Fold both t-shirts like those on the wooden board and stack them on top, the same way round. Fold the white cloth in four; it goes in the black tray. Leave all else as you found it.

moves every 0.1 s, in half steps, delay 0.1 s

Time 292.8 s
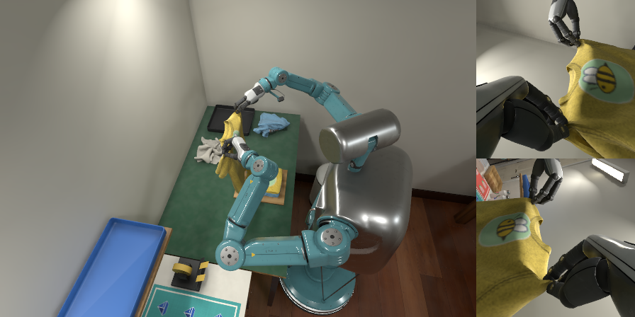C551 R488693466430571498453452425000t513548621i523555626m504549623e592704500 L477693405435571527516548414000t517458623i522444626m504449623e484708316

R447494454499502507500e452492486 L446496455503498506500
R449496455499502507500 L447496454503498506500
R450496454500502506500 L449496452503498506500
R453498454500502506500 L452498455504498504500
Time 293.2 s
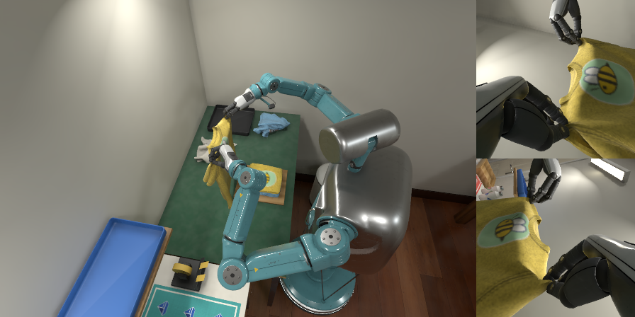C551 R477692457427568499454450427000t513548621i523555626m504549623e582703497 L466692395432569527516550415000t517458623i522445626m504450623e485711304

R454500455499504507500 L453500456504496504500
R456502456 L456502456503496506500
R457502458497502506500 L459502456503498506500
R459506456499502507500 L459506456504498504500
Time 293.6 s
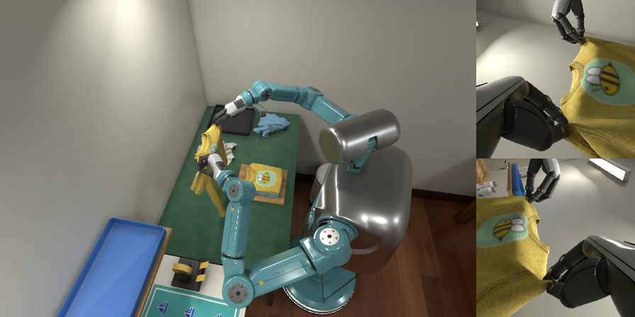C551 R467692447425566500455448428000t513548621i523555626m504549623e572702492 L456692386430565527516552416000t517458623i522445626m504451623e489712292

R460508455499504507500 L457508455503498503500i497526487
R460510455 L457510455501498504500
R460512455500502506500 L460510455503498506500
R460512455499502507500 L462512454504496504500
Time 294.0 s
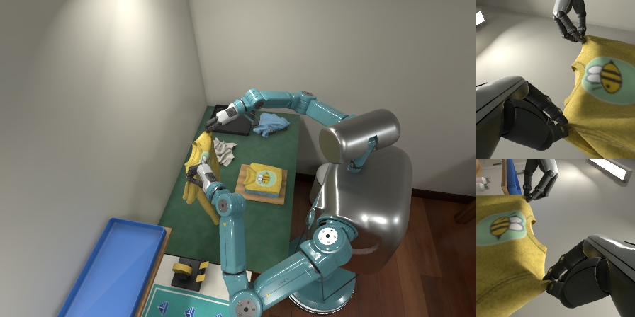C551 R458693438422563500456445429000t513548621i523555626m504549623e564704486 L447693377427563528516555418000t516457623i522444626m504454621e494713282

R462514454499502507500 L460514452504496504500
R463514455497502506500 L463514455503498506500
R467514459499504504500 L466516458501498504500
R474512466499502504500 L472512466503498503500
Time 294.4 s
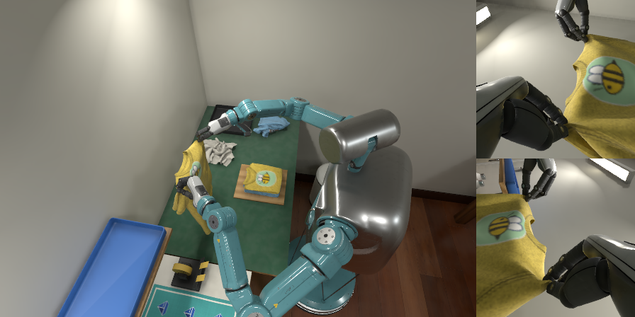C551 R450696428420560500457443430000t513548621i523555626m504549623e556707479 L439696367425559528515557419000t516457623i522444626m504454621e499713273

R480510475500502503500 L480510475
R489506486 L489506486
hold
R500500500
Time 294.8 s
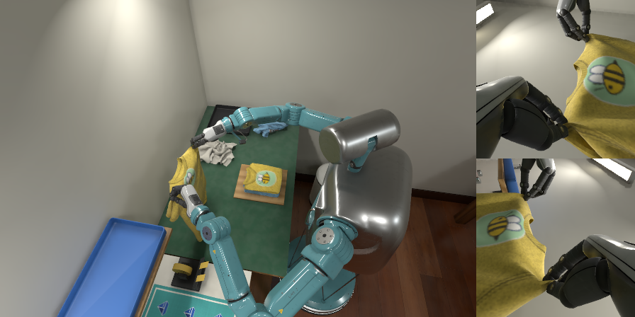C551 R446698422419558501457442431000t513548621i523555626m504549623e552709474 L434698361424558528515559420000t516457623i522444626m504454621e503712269

L500500500
hold
hold
hold
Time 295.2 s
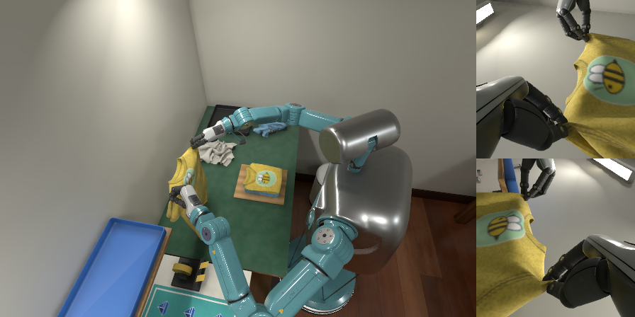C551 R446698422419558501457442431000t513548621i523555626m504549623e552709474 L434698361424558528515559420000t516457623i522444626m504454621e503712269

hold
hold
hold
hold
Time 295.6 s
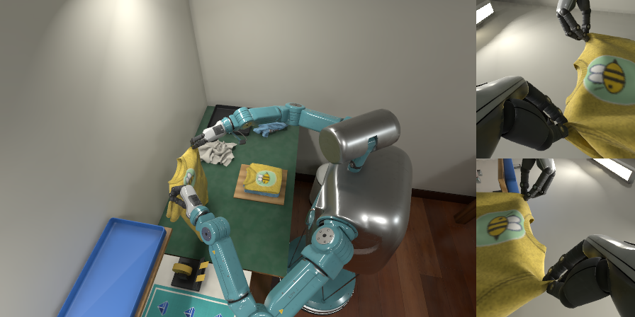C551 R446698422419558501457442431000t513548621i523555626m504549623e552709474 L434698361424558528515558420000t516457623i522444626m504454621e503712269

hold
hold
hold
hold
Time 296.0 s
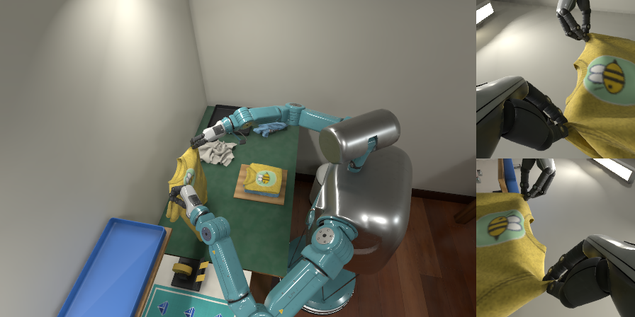C551 R446698422419558501457442431000t513548621i523555626m504549623e552709474 L434698361424558528515558420000t516457623i522444626m504454621e503712269

hold
hold
hold
hold
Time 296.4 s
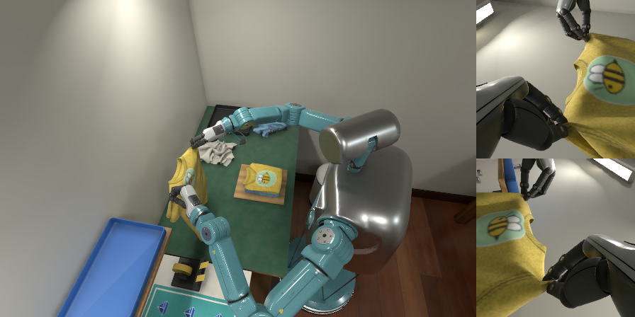C551 R446698422419558501457442431000t513548621i523555626m504549623e552709474 L434698361424558528515558420000t516457623i522444626m504454621e503712269

hold
R486506506500500503500e499494499 L487508504500500503500e496500504
R472514511 L472516509
R460524514501500504500 L460524512501498504500
R459532513501500504500 L459532510501498504500
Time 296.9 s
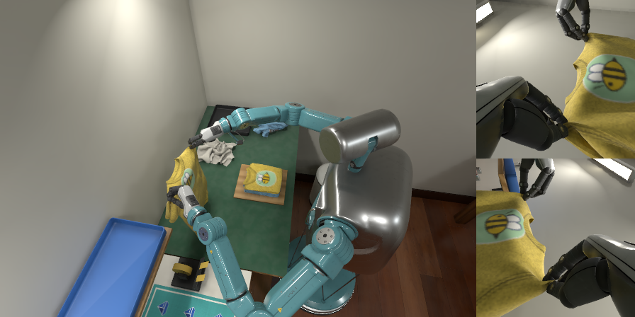C551 R442700424418557501458441431000t513548621i523555626m504549623e551708473 L430700363423557528515559420000t516457623i522444626m504454621e502713270

R469538511 L470538507
R483542506500500503500 L483542503500500503500
R496548499500500500500 L494548497500500500500
R501554493499500496500 L503554491499500496500
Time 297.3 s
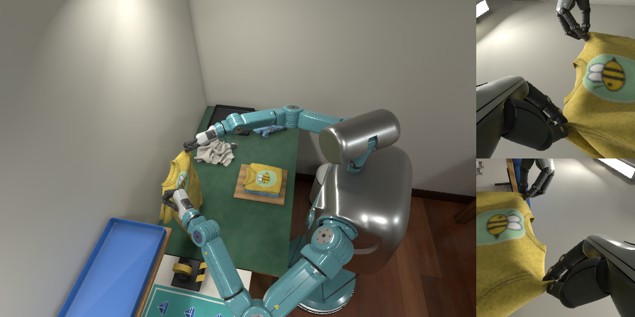C551 R436708425417555501459440431000t513548621i523555626m504549623e549709471 L425708364422555528514559421000t516456623i522444626m504454621e501717273

R507552490 L508552489499502496500
R513546490500498494500 L513546490499504496500
R520540491500494494500 L517540489497506494500
R524538490500492494500 L524536487497506494500
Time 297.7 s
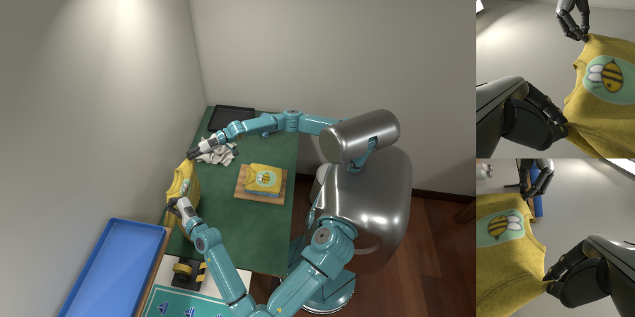C551 R438718423419558500458442430000t513548621i523555626m504549623e551715470 L427719362424558529514558420000t516456623i522444626m504454621e504720270

R531536489500492494500 L531536486497508494500
R537532486500492494500 L538534484499508496500
R542532486500492494500 L542532483499508496500
R545530486500492494500 L545530483497508494500
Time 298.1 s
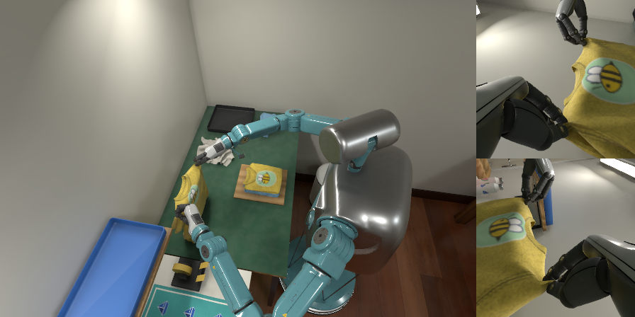C551 R445726421421561496460443428000t513548621i523555626m504549623e554719473 L434726359427561532512557418000t516456623i522444626m504454621e509717264

R549530484500492494500 L548530483497508494500
R549530484501492496500 L549528484497508494500
R551530483500492494500 L551530483497508494500
R549528484500492494500 L549530481499508496500
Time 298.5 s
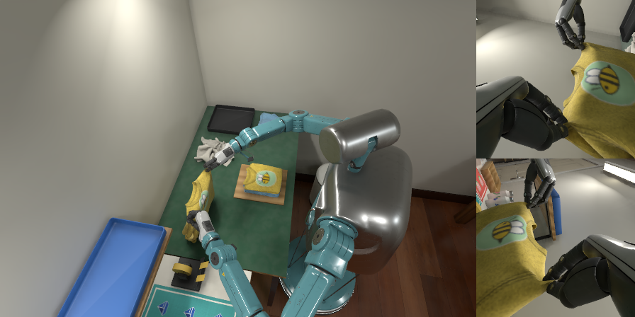C551 R455732417423564492462445426000t513548621i523555626m504549623e560723477 L444732355432564535509555417000t516456623i521444626m504454621e515713258

R548528486500492494500 L547530484499508496500
R544528487500492494500 L542528486497508494500
R541528487500492494500 L540528486497508494500
R538530487500490494500 L540532486497508494500
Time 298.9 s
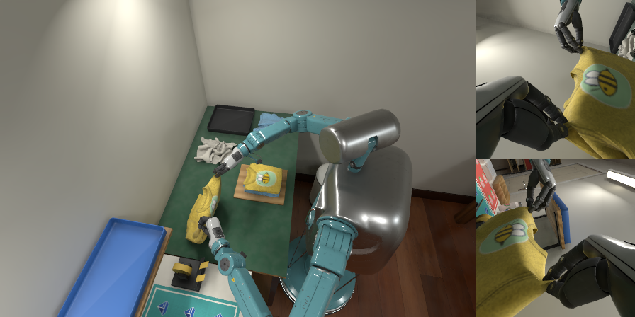C551 R465738414427567487464446424000t513548621i523555626m504549623e566727480 L454738352436567538506554416000t516456623i521444626m504454621e521708253

R538532487500490494500 L540534486497508494500
R538534490501490493500 L540534486497510494500
R538536487500490492500 L540536486497510492500
R538534487500490492500 L538536484497510492500
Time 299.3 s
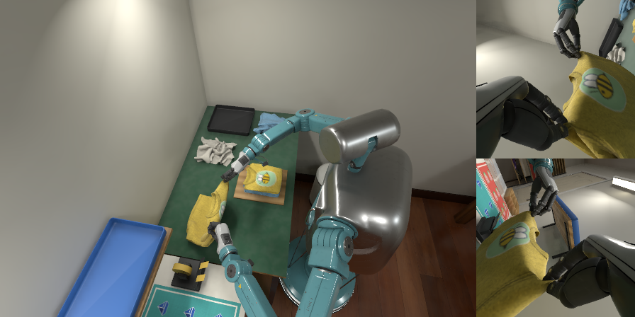C551 R473746412431570483467448421000t513548621i523554626m504549623e570728483 L462745350441570541502552415000t516456623i521444626m504454621e525706250

R530526490500492494500 L528528489497508494500
hold
R503504500499498499500
hold
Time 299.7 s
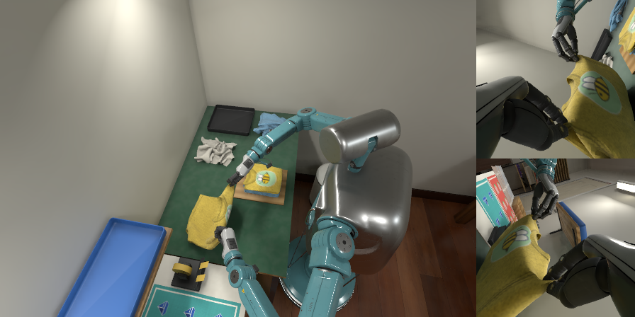C551 R478750410434572480469449420000t513548621i523554626m504549623e572727485 L467750348445572543500551414000t516456623i521444626m504454621e528704249

R500500500
hold
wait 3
R501502499 L503502500501502499500
R516512496500496497500 L517516494500506497500
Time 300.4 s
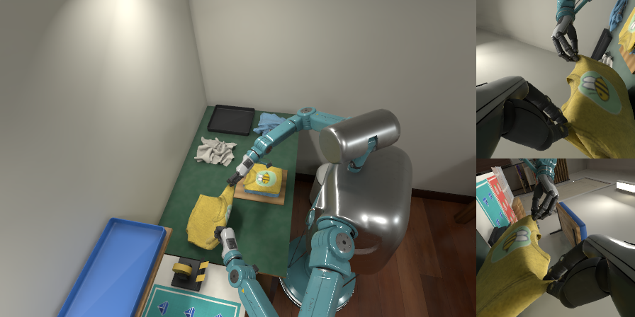C551 R478750410434572479469449420000t513548621i523554626m504549623e572727485 L467750348446572543500551414000t516456623i521444626m504454621e528704249

R532524490501490493500 L531528489499508493500
R540532488501488493500 L540534486497510492500
R540534488500490492500 L538536487497512492500
R537536488500490492500 L538538487499512493500
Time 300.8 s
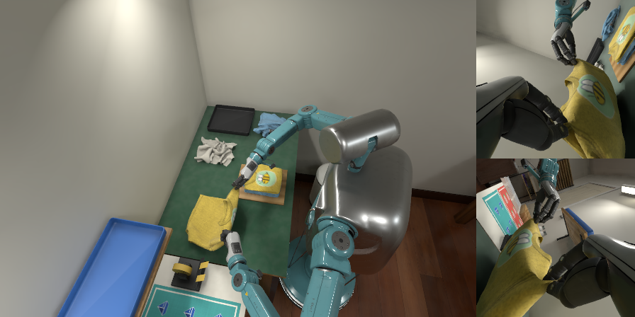C551 R485755408438575475472450418000t513548621i523554626m504549623e574726487 L474756346452575545497550414000t516456623i521444626m504454621e530703248

R538538490500490492500 L538538487499510493500
R540536488499488493500 L538536487497510494500
R540534488499488493500 L537534488496510493500
R538534490500490492500e511506503 L538534490497510492500
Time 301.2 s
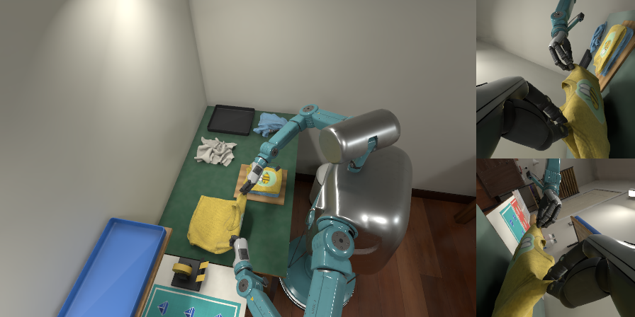C551 R493763405445578470476451416000t513548621i523554626m504549623e576726488 L482763343459578548492549413000t516456623i521444626m504454621e533704247

R540536488500490492500 L540536488497510492500e516510496
R541536490500490492500 L540536488496510493500e514512497
R541534490500492492500 L538534490496508493500e514512497
R540534491501492490500 L538534490497508492500e511508497
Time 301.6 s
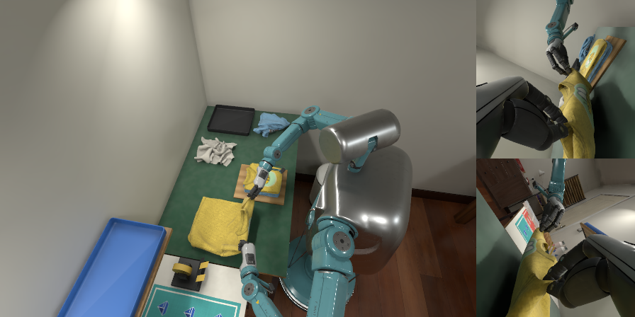C551 R502770403451581467479452415000t513548621i523554626m504549623e579729488 L491771341466581548489548413000t516456623i521444626m504454621e536706246

R538534490501492490500 L540534488497508492500e511512500
R538534490500492492500 L540536488494508492500e513512499
R541534490500494492500 L541534490494508492500e514516500
R541534490501494490500 L540534491497508492500
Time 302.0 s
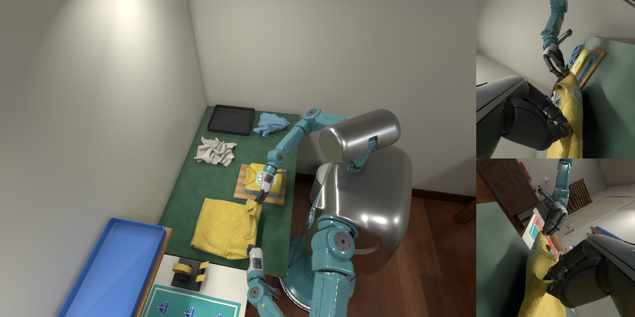C551 R510778401458584465481454413000t513548621i523554626m504549623e582732488 L499778339474584548487546412000t516456623i521444626m504454621e539709246

R541534490503492491500 L540532491497506492500
R541534490500492492500 L541534490496506493500
R542532491500492492500 L541534490494508492500
R542530491503494491500 L541532490494508492500
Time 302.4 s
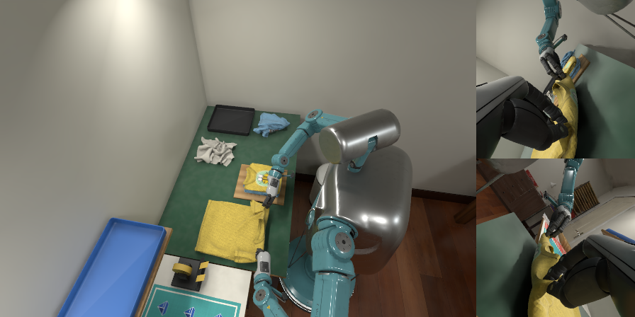C551 R519785399466586463482456412000t513548621i523554626m503549623e585734488 L508785337481586547485545412000t516456623i521444626m504455621e541711246

R541530493503494491500 L542530491493506493500
R538528493506494491500 L541526493491504494500
R535524493506496491500e496492504 L537522494493504496500
R528518494506496494500 L528518494493504496500
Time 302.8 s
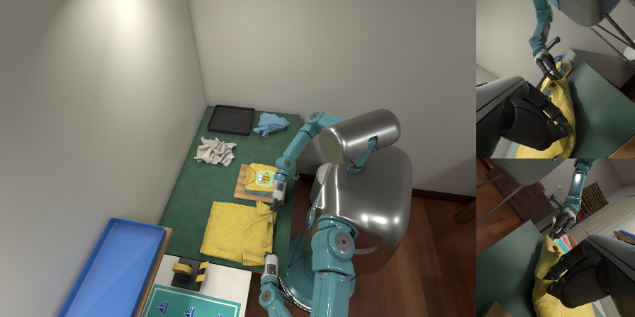C551 R528791397472589465484460410000t513548621i523554626m503549623e588736488 L517791335486589543484541410000t516456623i521444626m504455621e540711246

R521512496504498496500 L520514497
R511506497 L510506499496502499500
L504502499
hold
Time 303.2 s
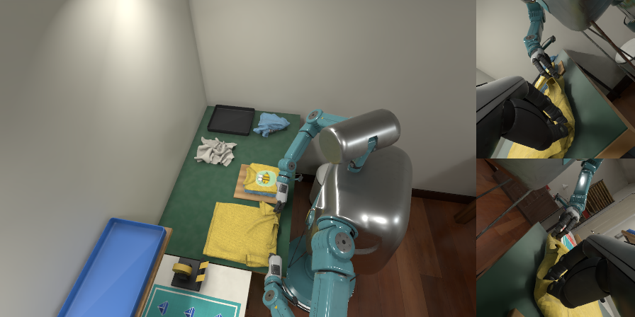C551 R532793397475591467483462409000t513548621i523554626m503549623e587735488 L520794335489591540483538409000t516456623i521444626m504455621e540711246

L500500500
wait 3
R501502501t506522488i496477489m501494497 L500502497t503473486i498524488m500501499
R503504503t504510496i497487494m501499500 L499504496t501485494i499515494m500496502
R504504504t503490502i498502499m501510502 L501504493t500506500i500499498m500486504
R506500503t502490503m500506502 L506500491t499507501i500500499m500490504
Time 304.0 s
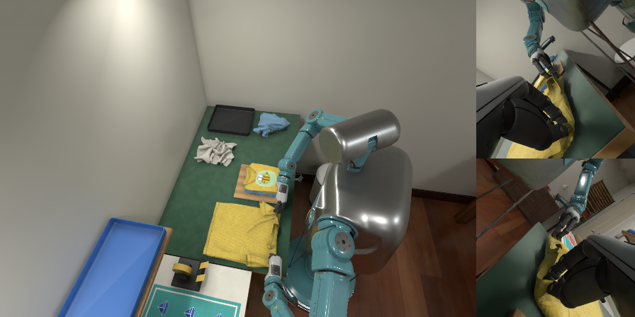C551 R532794397475591467484462409000t513548621i523554626m504549623e587735488 L520794334489591540483538409000t516456623i521443626m504454621e539711246

R510496501t503482503i499506499m500510501 L510498490t499514502i499494499m500488503
R514494500t502488502i500503499m500503500 L513496493t499509502i499496501m500495502
R520492497t501490501i500507500m500508500 L518492496t500509501i500492501m500492501e531502494
R523488497t500492500i500509500m500509500 L521488496t500508500i500492500m500491500e551506491
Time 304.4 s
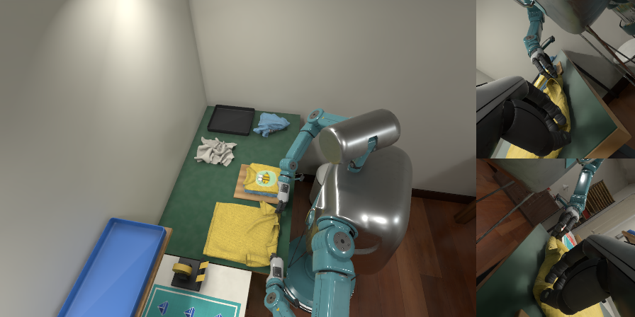C551 R534793397475591467484462409012t515533624i521560625m504559625e589734489 L522794332489591540483538409012t515467624i521439625m504440625e542710245

R521480496 L520480494e573512491
R516476496 L516476496m500496500e582516494
R507482499t500499500 L508484497e554514500
Le517504500
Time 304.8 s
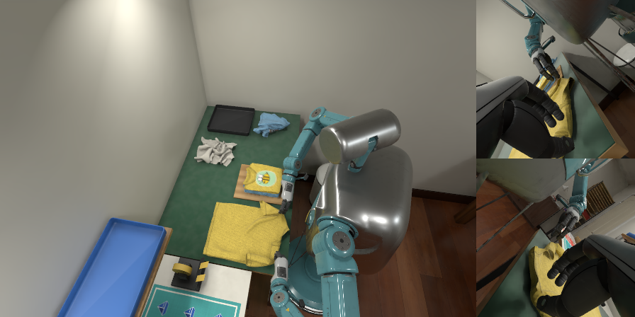C551 R538790396475591467483462409028t515525624i521568625m504568625e591733490 L526790332489591540483538409027t515474624i521432625m504432625e555712244

hold
L500500500
hold
hold
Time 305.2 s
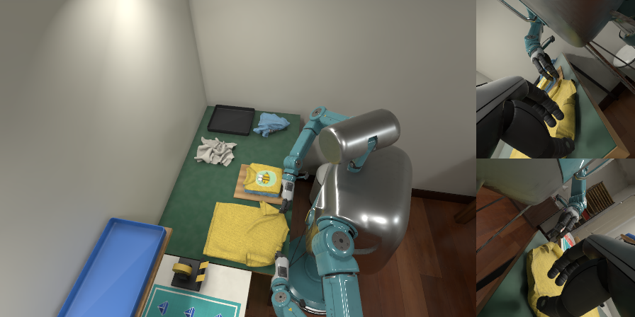C551 R538789396475591467483462409028t515525624i521569625m504568625e591733491 L526789331489591540483538409028t515475624i521432625m504432625e558713244

hold
hold
hold
hold
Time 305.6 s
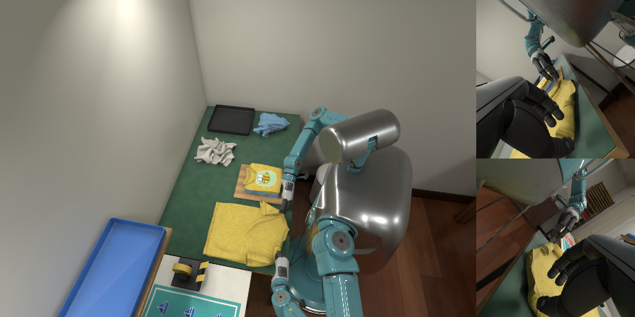C551 R538789396475591467483462409028t515525624i521569625m504568625e591733491 L527789331489591540483538409028t515475624i521432625m504432625e558713244

hold
hold
hold
hold
R496484499504502496500 L486490497500496497500
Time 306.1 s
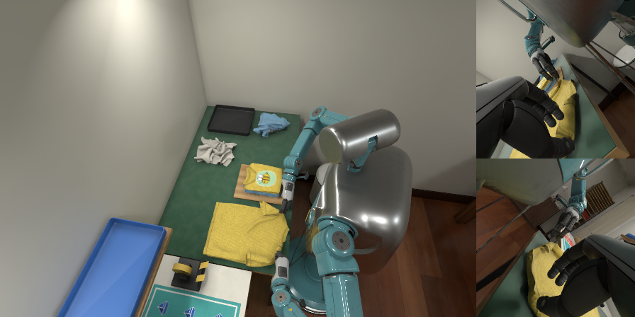C551 R538789396475591467483462409028t515525624i521569625m504568625e591733491 L527789331489591540483538409028t515475624i521432625m504432625e558713244

R489468500510506490500 L467478496500494494500e500500500
R482452502514512486500 L450468496500492492500e500504500
R476446502517516483500 L438464498500488489500e492510503
R472448506514518486500 L432464500496486490500e480508503
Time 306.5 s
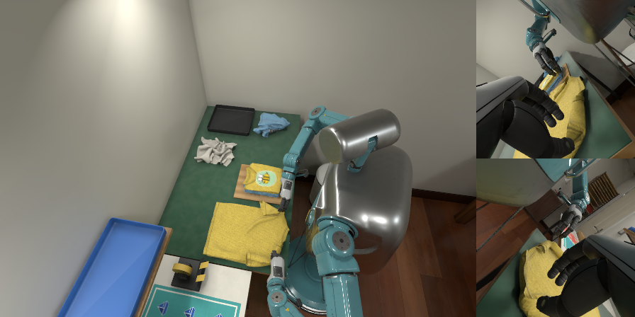C551 R537783397479594473478469408028t515525624i521569625m504568625e589732491 L521785331491591540488539409028t515475624i521432625m504432625e557713244

R469456506508518489500 L429466503491488492500e467508504
R470462507507516490500 L428468507490488493500e459506504
R469466506507516490500 L427470509490486493500e452502506
R466468509508518491500 L424472509490486493500e446502509
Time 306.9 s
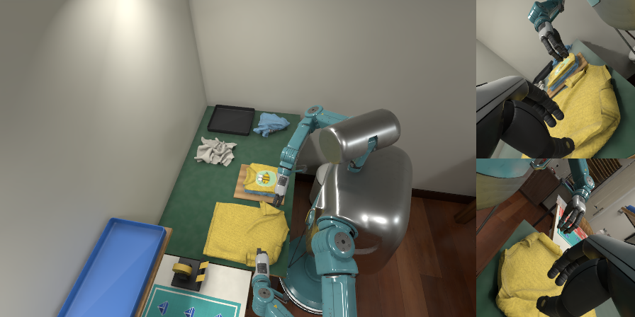C551 R531774398485598484464479409028t515525624i521569625m504568625e583729489 L506778331494594535498535406028t515475624i521432625m504432625e551714244

R465470510508518491500 L425472510490488493500e441498512
R465470510507518490500 L429470512490488493500e438484512
R466470509507518490500 L432468512490486493500
R466468512507518493500 L435464515486488494500
